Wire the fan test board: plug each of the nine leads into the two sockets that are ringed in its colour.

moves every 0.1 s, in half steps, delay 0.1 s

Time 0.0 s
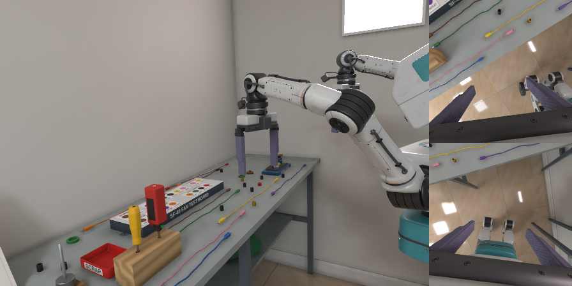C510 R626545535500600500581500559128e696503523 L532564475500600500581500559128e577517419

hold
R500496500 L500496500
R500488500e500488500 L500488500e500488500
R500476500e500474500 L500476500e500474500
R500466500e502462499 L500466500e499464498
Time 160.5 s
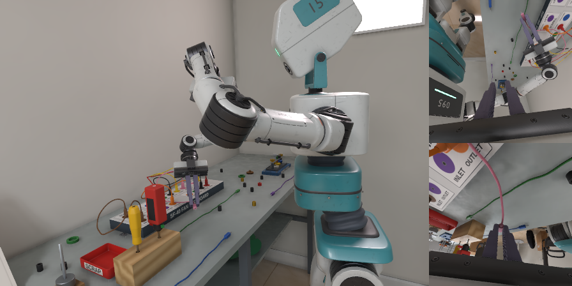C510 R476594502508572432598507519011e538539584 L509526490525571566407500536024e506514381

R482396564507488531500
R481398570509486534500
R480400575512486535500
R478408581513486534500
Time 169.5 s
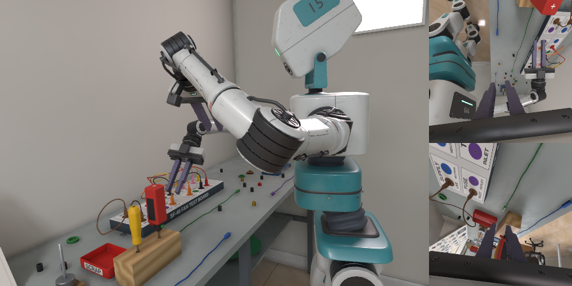C510 R459585486469572438593511466024e536538582 L500526456525571566407500536024e521521364

R478588448490512487500
R482576462497506495500
R486558476
R491540485
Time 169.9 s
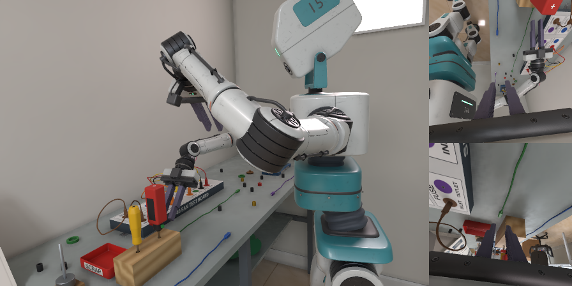C510 R454604475471571435591499459024e531551566 L500526456525571566407500536024e521521364

R496520493
hold
hold
R490504487502494499500
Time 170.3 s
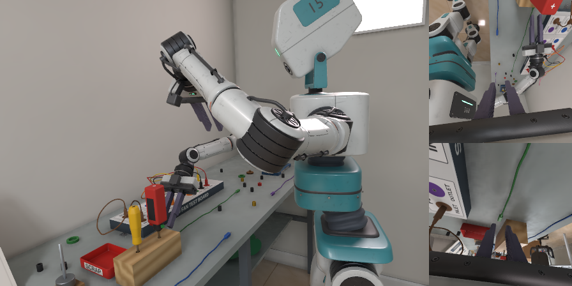C510 R454606474471571436591500459024e531552565 L500526456525571566407500536024e521521364

R484508473503486498500
R487518470502480499500
R491530477498480501500
R496538486498486501500
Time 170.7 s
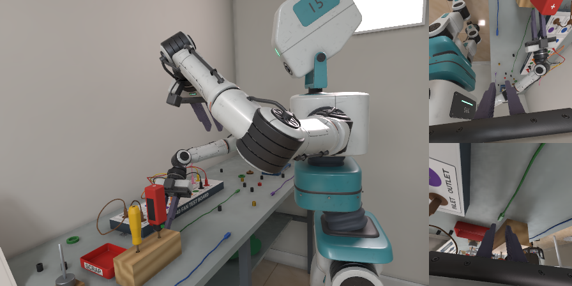C510 R451611468480571433596499471024e529554551 L500526456525571566407500536024e521521364

R499538494499492503500
R499532498499496503500
R500524500
R500514500
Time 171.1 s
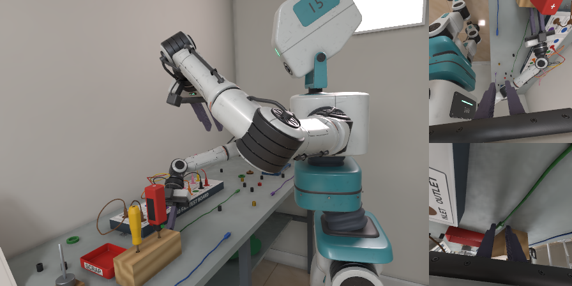C510 R451618467483571431597500475024e529557546 L500526456525571566407500536024e521521364

R498504501
hold
R498504501500500500476
hold
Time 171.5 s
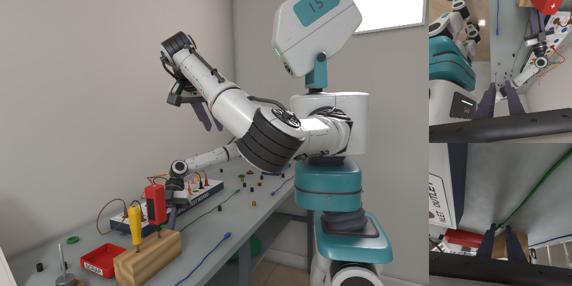C510 R451618467483570431597500475024e529557546 L500526456525571566407500536024e521521364

hold
hold
hold
hold
R498480504
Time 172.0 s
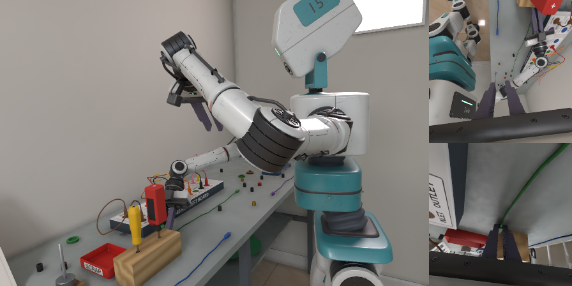C510 R451618467483570431597500476011e529557546 L500526456525571566407500536024e521521364

R498454508e493474527
R497422518504498502500
R496402528508492505500
R494392534515484514500
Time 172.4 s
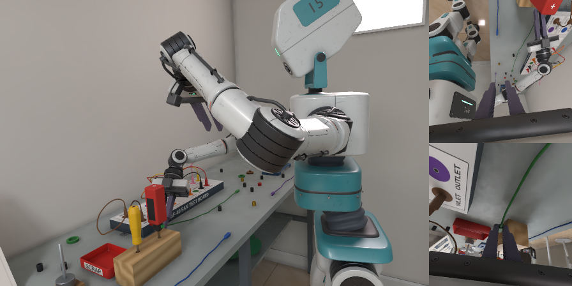C510 R450605470482572433597502477011e528552551 L500526456525571566407500536024e521521364

R492390537523476523500
R489390544529468529500
R488394549533464532500e494414506
R488400561536464532500e497412507
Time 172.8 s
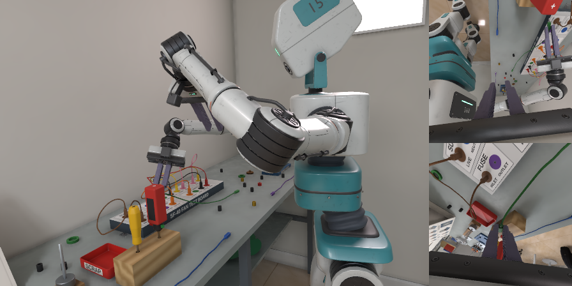C510 R448581479480580443597523499011e526537556 L500526456525571566407500536024e521521363

R486408574538464533500
R484428591543462533500
R484448605546462533500
R484470614546464533500
